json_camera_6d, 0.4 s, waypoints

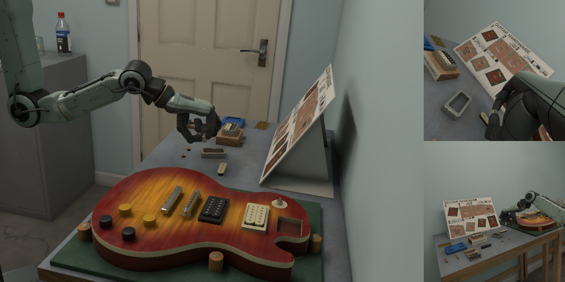R -18 1 1068, 26 90 36, 96 -29 3, 0, tips 22 42 128, 25 68 130, 8 53 76, -14 51 67. Base. Camera 498, 5 -92 -39
{"arm": {"position": [-0.018, 0.001, 1.068], "rotation": [-0.128, -0.332, 0.934, 0.957, -0.288, 0.029], "gripper": 0.000, "thumb": [0.022, 0.042, 0.128], "index": [0.025, 0.068, 0.130], "middle": [0.008, 0.053, 0.076], "ring": [-0.014, 0.051, 0.067]}, "base": [0.000, 0.000, 0.000]}

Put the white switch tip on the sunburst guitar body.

{"arm": {"position": [0.060, 0.038, 0.944], "rotation": [0.078, -0.309, 0.948, 0.946, -0.276, -0.168], "gripper": 0.001, "thumb": [0.023, 0.048, 0.125], "index": [0.026, 0.061, 0.127], "middle": [0.008, 0.054, 0.076], "ring": [-0.014, 0.051, 0.067]}, "base": [0.000, 0.000, 0.000]}
